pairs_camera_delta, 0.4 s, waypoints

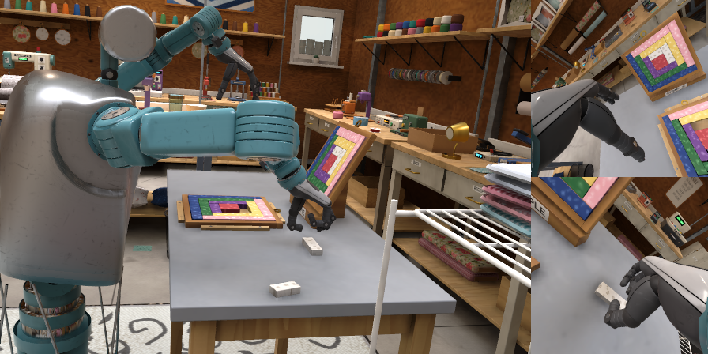R 102 131 1129, -9 97 24, 97 3 23, 19, tips 17 23 106, 17 71 107, 6 43 74. L -79 -231 1397, -8 97 23, -87 4 -48, 96, tips 15 12 123, 21 -106 124, 4 -106 125. Base. Camera 411, 8 -97 -23

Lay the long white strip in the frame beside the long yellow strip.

R: position x=+9 y=+10 z=-6 rotation rx=-0.2 ry=+0.1 rz=-0.5 grip=+1 thumb thumb_x=+0 thumb_y=+0 thumb_z=+0 index index_x=+0 index_y=+0 index_z=+0 middle middle_x=+0 middle_y=+0 middle_z=-1 | L: position x=+0 y=+0 z=+0 | base forward=+0 left=+0 turn_left=+0.0
